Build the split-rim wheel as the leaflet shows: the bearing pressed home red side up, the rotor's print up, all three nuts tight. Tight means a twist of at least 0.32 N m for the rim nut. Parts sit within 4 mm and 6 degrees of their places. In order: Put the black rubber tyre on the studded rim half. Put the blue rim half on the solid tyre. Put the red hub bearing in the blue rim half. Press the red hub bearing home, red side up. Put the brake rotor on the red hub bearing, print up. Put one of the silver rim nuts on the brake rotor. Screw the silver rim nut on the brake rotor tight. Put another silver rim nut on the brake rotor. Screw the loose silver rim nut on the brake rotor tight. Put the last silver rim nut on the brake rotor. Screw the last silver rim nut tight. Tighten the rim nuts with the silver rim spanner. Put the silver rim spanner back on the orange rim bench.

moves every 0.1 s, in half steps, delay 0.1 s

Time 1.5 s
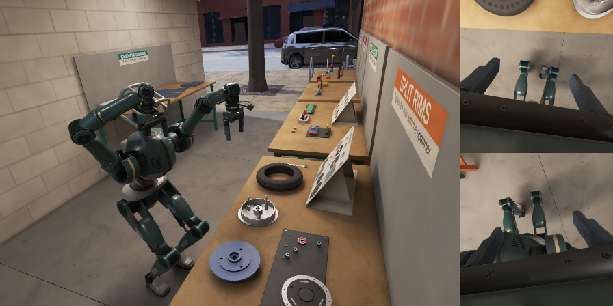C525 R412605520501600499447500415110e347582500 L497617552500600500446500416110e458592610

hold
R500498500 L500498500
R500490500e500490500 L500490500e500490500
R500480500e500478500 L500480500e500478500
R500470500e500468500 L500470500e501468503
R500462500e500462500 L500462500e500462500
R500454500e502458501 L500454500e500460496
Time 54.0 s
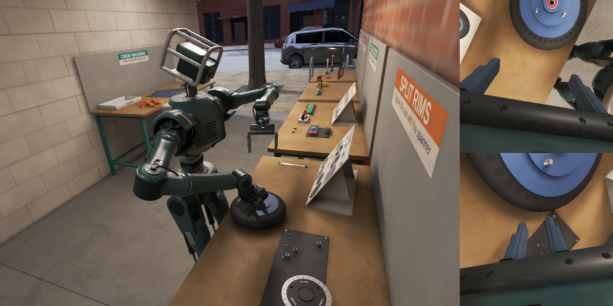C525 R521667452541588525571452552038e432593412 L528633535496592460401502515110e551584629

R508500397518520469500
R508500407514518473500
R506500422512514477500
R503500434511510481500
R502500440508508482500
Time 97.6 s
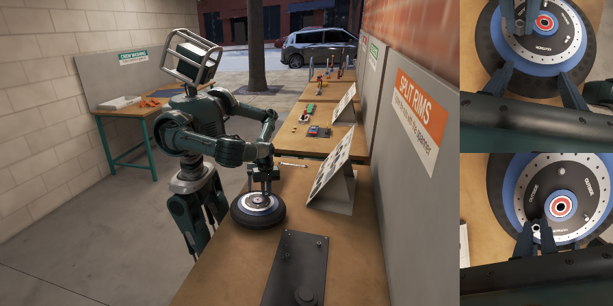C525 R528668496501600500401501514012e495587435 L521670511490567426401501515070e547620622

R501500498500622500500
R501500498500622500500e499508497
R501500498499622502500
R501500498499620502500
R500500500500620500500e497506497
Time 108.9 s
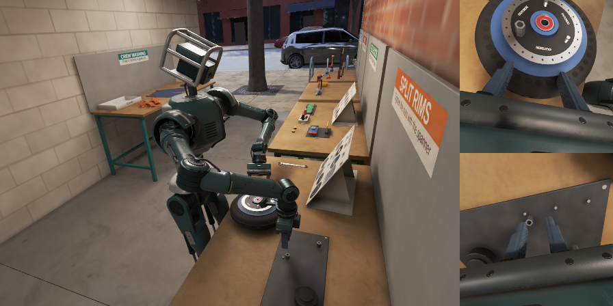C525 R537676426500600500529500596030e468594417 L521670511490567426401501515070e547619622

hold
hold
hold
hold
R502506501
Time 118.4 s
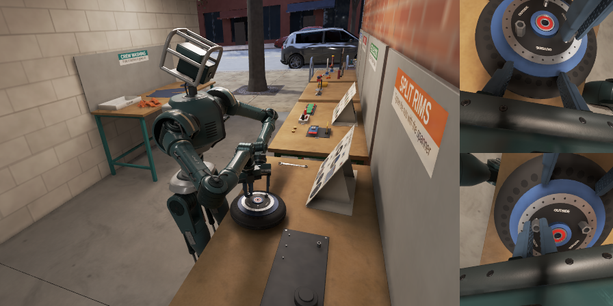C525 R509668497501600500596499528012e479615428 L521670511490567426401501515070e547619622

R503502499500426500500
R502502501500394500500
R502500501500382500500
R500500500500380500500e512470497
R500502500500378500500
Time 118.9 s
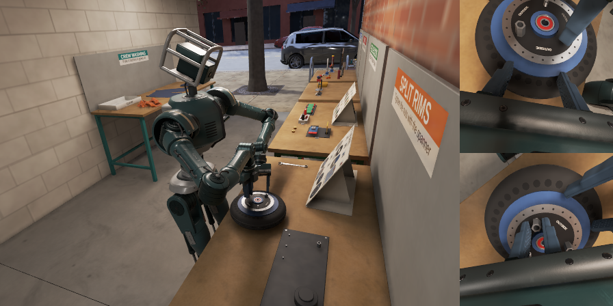C525 R509668497501600500544500590019e481610427 L521670510490567426401501515070e547619622

R500500500500380500500
R500500500500380500500
R503500499501378498500e507474499
R501500498500378500500
R500500500500380500500
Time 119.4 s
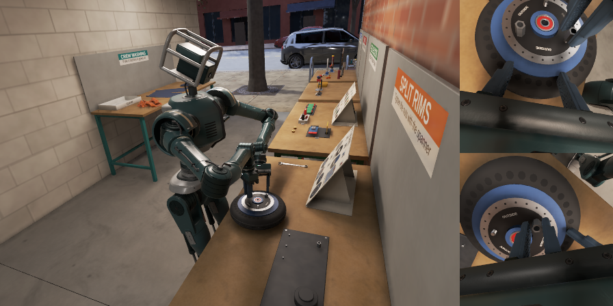C525 R509668497501600499438501578019e483603427 L521670511490567426401501515070e547619622

R502500501502380501500
R502500501502378501500e508476501
R501500498500378500500
R500500500500380500500
R500502500500380500500e508476501
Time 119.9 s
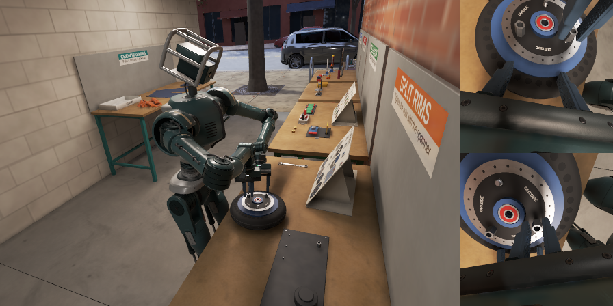C525 R509668497501600500402501478019e485598427 L521670510490567426401501515070e547619622

R503502499500380500500
R503500499500380500500
R500500500500380500500
R500500500500378500500e506476501
R500500500500380500500
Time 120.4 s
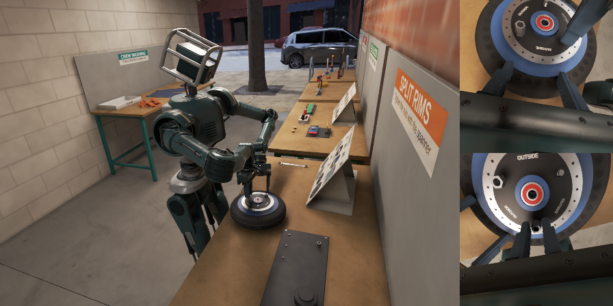C525 R509668497501600499477500403019e487592428 L521670510490567426401501515070e547619622

R502500501500378500500
R502500501502384501489e507480503
R501502498500414500500
R501500498500452500500
R501500498500506500500
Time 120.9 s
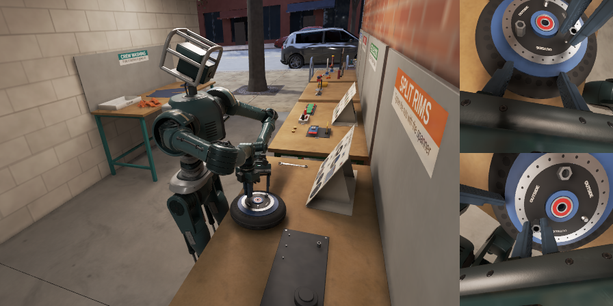C525 R509668497501600500566499425013e489588429 L521670511490567426401501515070e547619622

R501500498500556500500
R501500498500594500500
R501500498499612502496e495514496
R501500498499620502500
R501500498500620500500
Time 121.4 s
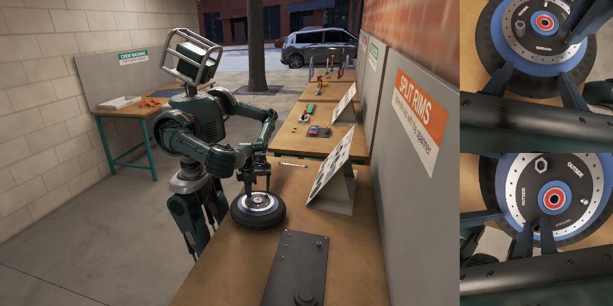C525 R509668497501600500504500400012e488591428 L521670511490567426401501515070e547619622

R501500498500622500500
R501500498500620500500
R501500498500620500500e493518497
R501500498500620500500
R501500498500622500500
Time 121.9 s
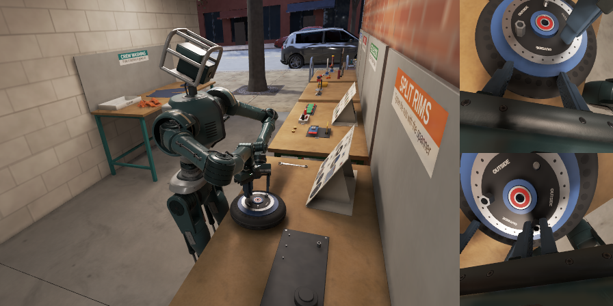C525 R509668497501600500412501453012e486597427 L521670511490567426401501515070e547619622

R503500499500622500500
R503500499502620501500e494516499
R503500499502620501500
R503500499500622500500
R503500499499622502500
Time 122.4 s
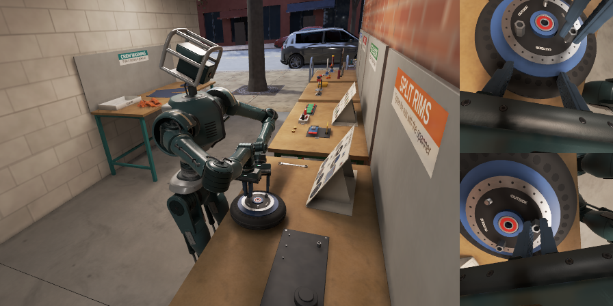C525 R509668497501600500420501559012e483603427 L521670511490567426401501515070e547619622

R503500499500622500500
R503500499500622500500
R503500499500620500500
R503500499500620500500e493518501
R503500499499620502500
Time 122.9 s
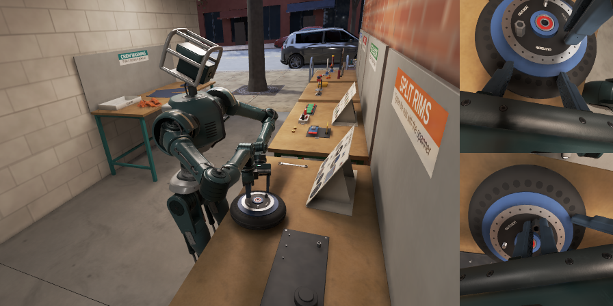C525 R509668497501600500519500598012e481610427 L521670511490567426401501515070e547619622

R503500499499620502500
R503500497500622500500
R503500497500614500500
R502500496500572500500
hold
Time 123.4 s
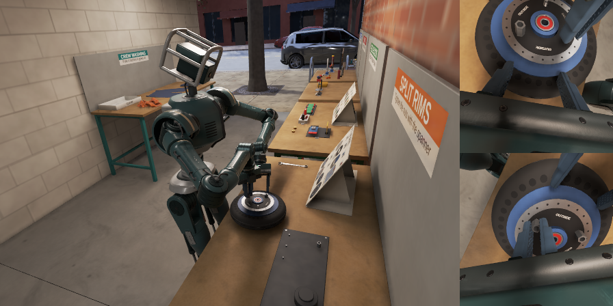C525 R509668497501600500595499531012e478616428 L521670511490567426401501515070e547619622

hold
hold
R503500499500484500510
R503500499500462500507e508484497
R501500498500426500500
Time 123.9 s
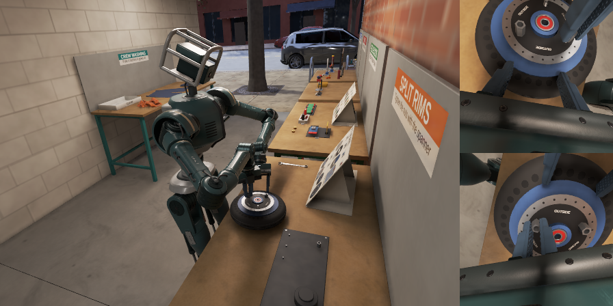C525 R509668497501600500594499534019e479615428 L521670511490567426401501515070e547619622

R500502500500396500500
R500502500500382500500
R500500500500378500500e512472499
R500500500500378500500
R502500501500380500500
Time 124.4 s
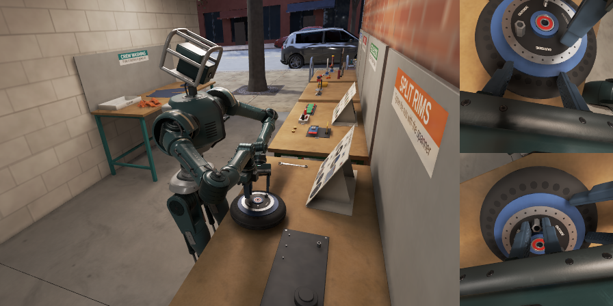C525 R509668497501600499523500597019e482609427 L521670510490567426401501515070e547619622

R500500500500380500500
R500500500503378499500e506472496
R500500500502380501500
R503500499500380500500
R503500499500380500500
